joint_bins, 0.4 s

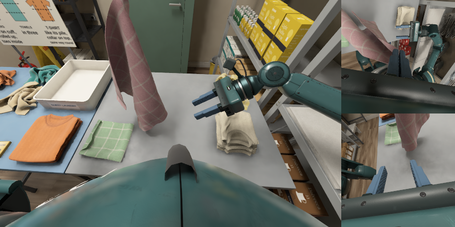R joints 60 54 -67 113 115 -56 -48, 397 -67 1017, -8 82 -56, 100 5 -8, 50. L joints 107 37 -70 75 128 -101 -138, 468 124 1285, -12 -57 -81, -18 -79 59, 2. Torso joints 428. Base. Head 3 51. Camera 105 4 1350, 63 3 -78, 5 -100 0

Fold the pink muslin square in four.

128 128 128 128 128 128 128 116 122 135 127 144 141 128 124 0 129 128 128 128 128 128
